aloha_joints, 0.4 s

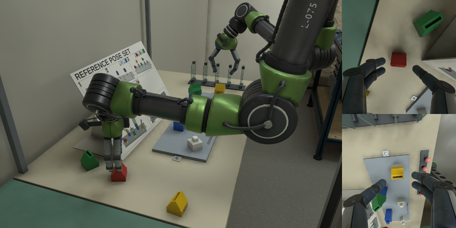R joints 40 -6 114 32 -84 139, 403 -401 138, -3 13 -99, -99 -12 1, 54, tips 0 -36 145, 12 35 146, -12 35 146. L joints 11 2 92 38 -83 106, 506 233 66, 0 0 -100, 47 -88 0, 58, tips 0 38 145, 12 -37 146, -12 -37 147. Torso joints 769. Base. Camera 81 751 550, 39 -79 -47, -90 -44 0
[0.189, 0.043, 1.614, 0.666, -1.447, 1.857, 0.46, 0.000, 0.038, 0.145, 0.012, -0.037, 0.146, -0.012, -0.037, 0.147, 0.702, -0.105, 1.981, 0.565, -1.458, 2.425, 0.43, 0.000, -0.036, 0.145, 0.012, 0.035, 0.146, -0.012, 0.035, 0.146, 0.769, 0.000, 0.000, 0.000]

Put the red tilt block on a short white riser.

[0.190, 0.051, 1.480, 0.680, -1.349, 1.777, 0.35, 0.000, 0.028, 0.144, 0.012, -0.029, 0.145, -0.012, -0.029, 0.146, 0.702, -0.105, 1.981, 0.566, -1.458, 2.425, 0.43, 0.000, -0.036, 0.145, 0.012, 0.035, 0.146, -0.012, 0.035, 0.146, 0.769, 0.000, 0.000, 0.000]
